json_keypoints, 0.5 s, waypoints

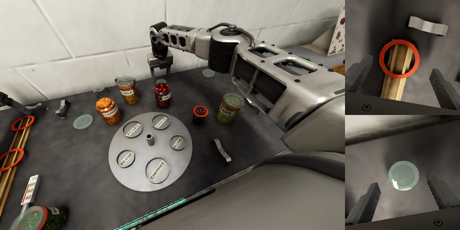R 660 -159 59, 21 0 -98, 3 -100 0, 72. L 584 457 67, 20 1 -98, 8 -100 1, 90. Base. Head -20 52. Camera 111 -26 422, 58 -21 -78, -34 -94 0
{"right": {"points": [635.3, -159.6, 176.5, 658.8, -113.0, 59.0, 661.3, -205.2, 59.2]}, "left": {"points": [559.8, 455.9, 184.3, 588.3, 402.5, 67.1, 579.6, 511.8, 66.5]}, "base": [0.0, 0.0, 0.000], "head": [-0.352, 0.901]}

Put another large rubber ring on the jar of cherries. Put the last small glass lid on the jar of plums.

{"right": {"points": [636.3, -159.7, 133.9, 661.1, -113.6, 16.4, 662.7, -205.8, 16.8]}, "left": {"points": [560.0, 459.3, 140.4, 589.4, 406.5, 23.2, 580.8, 515.8, 23.0]}, "base": [-0.1, 0.0, 0.000]}
